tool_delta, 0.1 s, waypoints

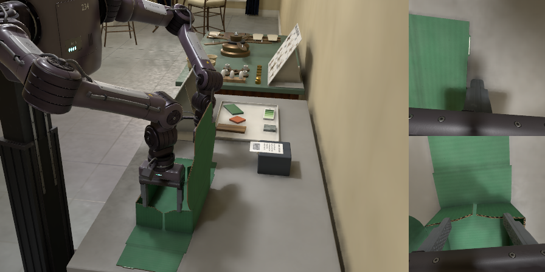R -99 680 973, 0 100 0, -98 0 21, 85. L 10 749 1386, 0 100 0, 22 0 98, 0. Base. Camera 1546, 1 44 90, 100 -2 0

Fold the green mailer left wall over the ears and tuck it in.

R501499512499499500501 L500497507500500500500 B500500500
